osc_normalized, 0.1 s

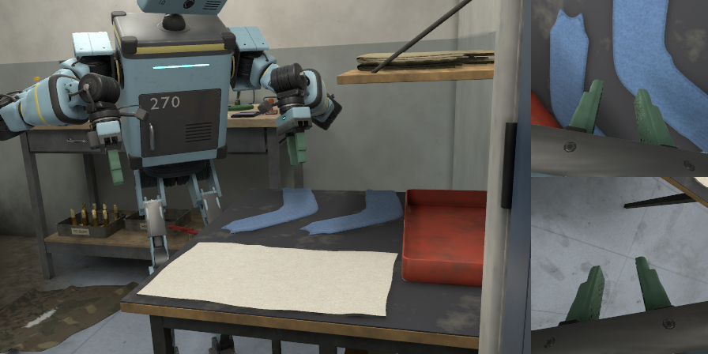R 556 -255 918, 33 5 -94, 94 -3 33, 36. L 587 182 914, 33 -5 -94, -94 -2 -33, 36. Base. Camera 1715 -338 1175, -91 35 -24, 37 93 -5

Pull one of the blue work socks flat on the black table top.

[-0.067, 0.045, 0.013, -0.001, 0.131, 0.010, 0.35, -0.124, 0.006, 0.012, 0.001, 0.139, -0.012, 0.35, 0.000, 0.000, 0.000]
